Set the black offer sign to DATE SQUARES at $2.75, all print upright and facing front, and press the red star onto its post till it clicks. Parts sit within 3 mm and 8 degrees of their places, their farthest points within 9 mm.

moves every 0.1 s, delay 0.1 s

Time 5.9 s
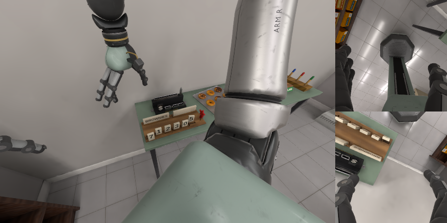C546 R466559334500600499438500422108t500436646i523602629m500561647r477602629e543484331 L415555263500600499567501575126t500576645i523426647m500426647r477426647e405480188 E452546

R512520503499489501500t500507499m500490499
R513521503499489501500t500506499m500489499
R513521503499489501500t500506500m500489500
R513521503500489501500t500507500m500489500
R512521502499489500500t500508500m500489500
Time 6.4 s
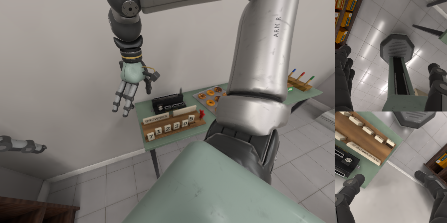C546 R473571337499600497456497410083t500445645i523602629m500545647r477602629e550490336 L415555263500600499567501575126t500576645i523426647m500426647r477426647e404480188 E452546

R512521502499489500500t500509500m500489500
R512521503499490501500t500509499m500489500
R513522503499489501500t500509499m500488500
R513522503499489500500t500509500m500488500
R512521502499489500500t500509500m500495500
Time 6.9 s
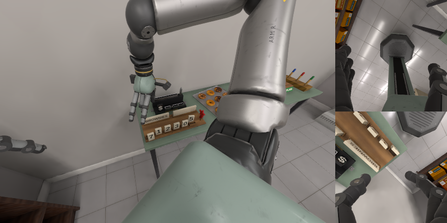C546 R479583339499600495475495403053t500457645i523602629m500528647r477602629e555496341 L415555263500600499567501575126t500576645i523426647m500426647r477426647e404480188 E452546

R512521502499489500500t500510500m500495500
R512521502499489501500t500511500m500496500
R512521503499489501500t500512500m500497500
R512521503499490500500t500502500e505514508
R512521503499490500500t500507498i500498502m500487496r500498502e504514508
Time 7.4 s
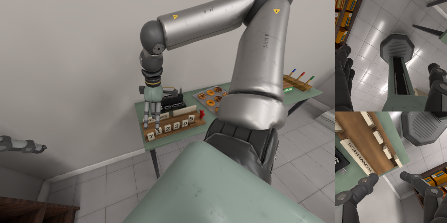C546 R486595341500600492496492400035t500470645i523602629m500523646r477602629e559503345 L415555263500600499567501575126t500576645i523426647m500426647r477426647e404480188 E452546

R512520502499489500500t500501500i500501500m500499500r500501500e504512507
R512520502500489500500t500504500m500502501e503511506
R513521502500489500500t500503501
R512521502499489500500t500503500i500499501m500496499r500499501
R512521503499489500500t500510497i500498502m500484494r500498502
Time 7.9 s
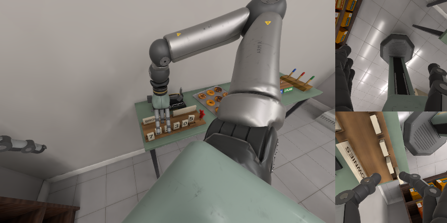C546 R492607343502599490517490402029t500474645i523602630m500521646r477602630e562510348 L415555263500600499567501575126t500576645i523426647m500426647r477426647e404480188 E452546

R511520503499490500500t500502500i500501499m500502500r500501499
R511519502499491499500
R509515501500492499500m500510503
R506510501500494500500t500498501i500502498r500502498
R504506500500496500500
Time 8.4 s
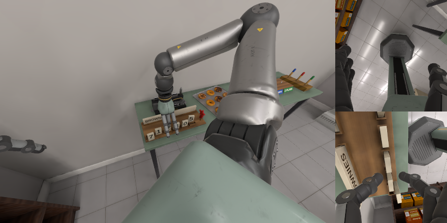C546 R498617345504599488533488406028t500477645i523601631m500522646r477601631e563514350 L415555263500600499567501575126t500576645i523426647m500426647r477426647e404480188 E452546

R502503499
R501500499
hold
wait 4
R500498497
hold
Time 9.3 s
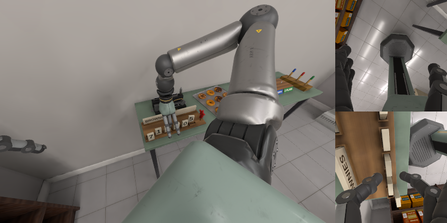C546 R498618345504599489534488407029t500476645i523601631m500522646r477601631e563514350 L415555263500600499567501575126t500576645i523426647m500426647r477426647e404480188 E452546

hold
hold
R501500500
R501503500
R501509501
R502513501500501500500t500502500i500502498m500499500r500502498
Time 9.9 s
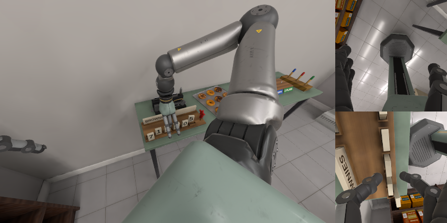C546 R498619345504599489534488407029t500476645i523601631m500522646r477601631e562515351 L415555263500600499567501575126t500576645i523426647m500426647r477426647e404480188 E452546

R502516501t500505500m500495500
R501515500t500505500
R501510499t500501500m500499500
R500504498t500507498i500501499m500491497r500501499
R500501498t500502500i500502498m500499500r500502498
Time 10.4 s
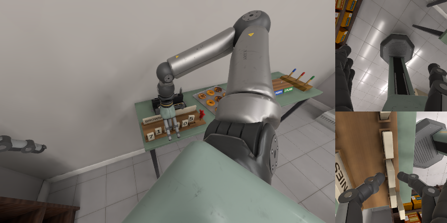C546 R499626345504599488533488407021t500480645i523600631m500518646r477600631e561518352 L415555263500600499567501575126t500576645i523426647m500426647r477426647e404480188 E452546

Rt500504499m500495499
Rt500508497i500499500m500489496r500499500
Rt500499501i500504496m500502501r500504496
Rt500498501i500504496m500504502r500504496
Rt500508497i500504497m500489496r500504497
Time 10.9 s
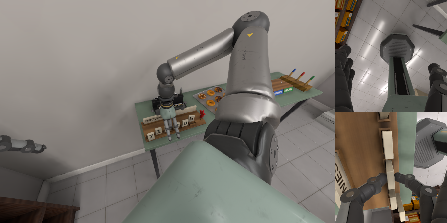C546 R499627345504599489533488407012t500484644i523598633m500513645r477598633e561518352 L415555263500600499567501575126t500576645i523426647m500426647r477426647e404480188 E452546

Rt500519491i500500499m500471485r500500499
Rt500526486i500496503m500463476r500496503
Ri500494505r500494505
R500497499t500525487i500494505r500494505
R500494499i500493505r500493505
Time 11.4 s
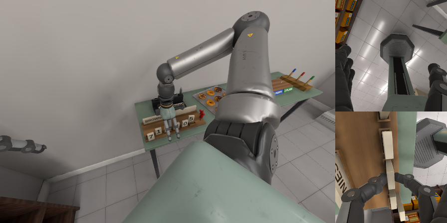C546 R499627345504599489533488407005t500487643i523595635m500510644r477595635e561518352 L415555263500600499567501575126t500576645i523426647m500426647r477426647e404480188 E452546

R500486500t500524487m500465477
R501478502i500496503r500496503
R501472509i500496503r500496503
R500471518e506493495
R500475531i500500499r500500499
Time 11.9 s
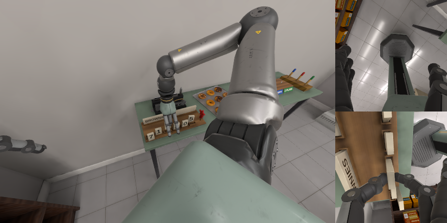C546 R499618348504599489533488406005t500487643i523589640m500510644r477589640e564515350 L415555263500600499567501575126t500576645i523426647m500426647r477426647e404480188 E452546

R500482543
R501490552
R501497554
R501503554500500500500
R501509551
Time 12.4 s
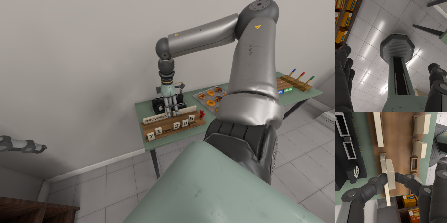C546 R499610375504599488533487407005t500487643i523584643m500510644r477584643e557511351 L415555263500600499567501575126t500576645i523426647m500426647r477426647e404480188 E452546

R501515541
R501518530
R501513517
R501507507501500500500
R500502501
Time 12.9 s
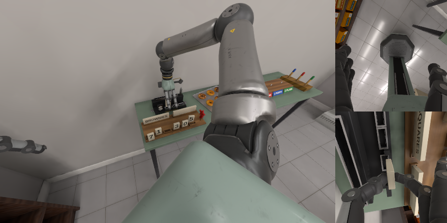C546 R499618393504599488534487407005t500487643i523584643m500510644r477584643e548514354 L415555263500600499567501575126t500576645i523426647m500426647r477426647e404480187 E452546

hold
hold
hold
R500500499501500501500
R500501499
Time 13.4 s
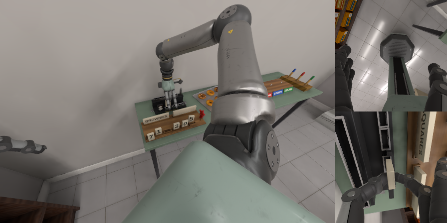C546 R499619393503599489534488407005t500487643i523584643m500510644r477584643e548515354 L415555263500600499567501575126t500576645i523426647m500426647r477426647e404480187 E452546

R500502499501501502500
R499505499501501502500
R500507498
R500507498
R500507499
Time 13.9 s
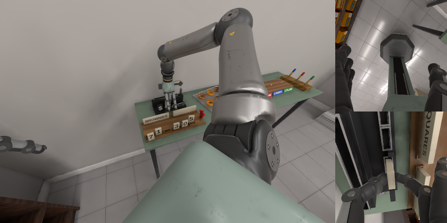C546 R499622393501599490533490406005t500487643i523584643m500510644r477584643e549517355 L415555263500600499567501575126t500576645i523426647m500426647r477426647e404480187 E452546

R500507499
R501506498
R500506498
R500504499
R500501499
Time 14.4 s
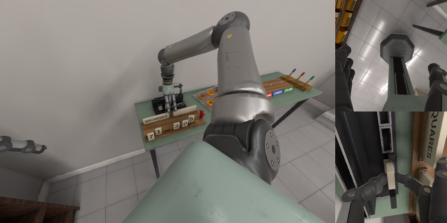C546 R499626393501599489533490406005t500487643i523584643m500510644r477584643e549518356 L415555263500600499567501575126t500576645i523426647m500426647r477426647e404480187 E452546

hold
hold
Rt500518491i500504498m500472484r500504498
Rt500506498i500501499m500490496r500501499
Rt500499500i500499500m500500501r500499500
Rm500500499
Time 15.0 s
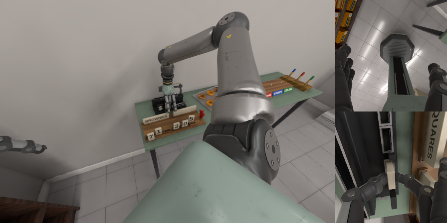C546 R499626394501599490533490406008t500486643i523584643m500511645r477584643e549518356 L415555263500600499567501575126t500576645i523426647m500426647r477426647e404480188 E452546

Rt500499500i500500501m500500499r500500501
Rt500499500i500502499m500500499r500502499
Rt500496500i500504498m500503500r500504498
Rm500504500
hold
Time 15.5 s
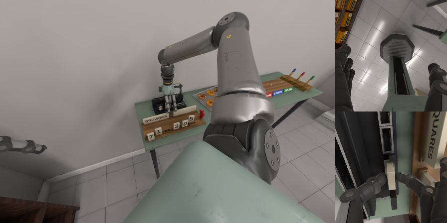C546 R499626393501599489533490406014t500483643i523587641m500515645r477587641e549518356 L415555263500600499567501575126t500576645i523426647m500426647r477426647e404480187 E452546

Rt500498501i500508495m500503501r500508495
Rt500498501i500509494r500509494
R500497499t500498501i500511491m500502501r500511491
R500493498t500496501i500507495m500504501r500507495
R499486495t500495501m500505501r500507494
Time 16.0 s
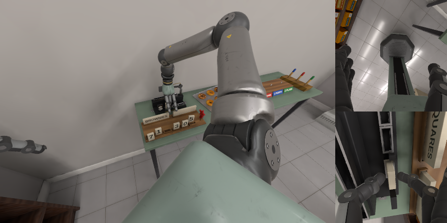C546 R499625393501599490533490406021t500480644i523596635m500518646r477596635e549518355 L415555263500600499567501575126t500576645i523426647m500426647r477426647e404480187 E452546

R497482489i500504497
R493484479500499500500i500505496
R488489469
R485494459500499499500e503498498
R482497451500498499500e500499499
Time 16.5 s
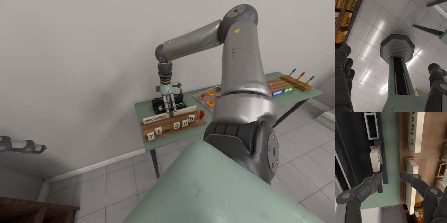C546 R494619380502599490534490407028t500476645i523602630m500522647r477602630e552514353 L415555263500600499567501575126t500576645i523426647m500426647r477426647e404480188 E452546

R481498448500498499500e496497500
R480498446499498499500
R481499446499498500500
R481499446499498500500
R481499448
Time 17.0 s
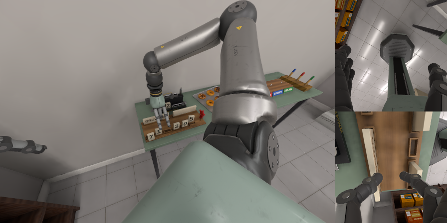C546 R484619352504599490538489408028t500476645i523603629m500522647r477602630e547512353 L415555263500600499567501575126t500576645i523426647m500426647r477426647e404480188 E452546

R482499451500499500500
R486499461500499499500
R489499470499499500500
R494499482499499500500
R498499492
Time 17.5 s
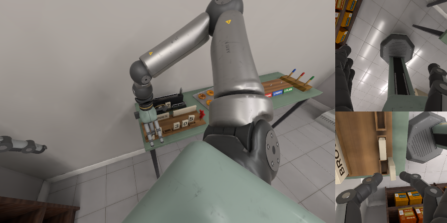C546 R476619333505599490539488409028t500476645i523603629m500522647r477602630e537508352 L415555263500600499567501575126t500576645i523426647m500426647r477426647e405480188 E452546

R500499497
hold
R500499499
hold
R500500499
R500501499
R500503500
